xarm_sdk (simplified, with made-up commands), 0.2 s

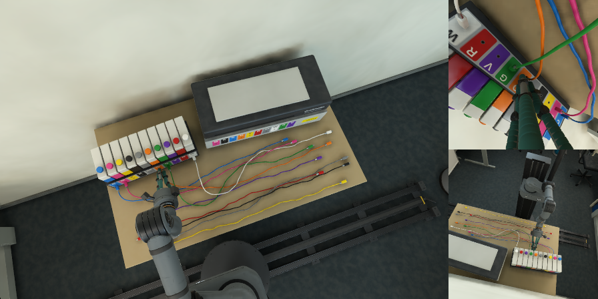R 632 165 71, 85 2 -53, -53 -1 -85, 15. Base. Camera 316 -45 1303, 26 -8 -96, -32 -95 -1
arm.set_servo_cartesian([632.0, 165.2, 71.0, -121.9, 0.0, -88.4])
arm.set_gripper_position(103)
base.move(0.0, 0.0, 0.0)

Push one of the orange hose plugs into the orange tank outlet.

arm.set_servo_cartesian([630.1, 164.7, 71.2, -122.0, 0.0, -88.6])
arm.set_gripper_position(0)
base.move(0.0, 0.1, 0.0)
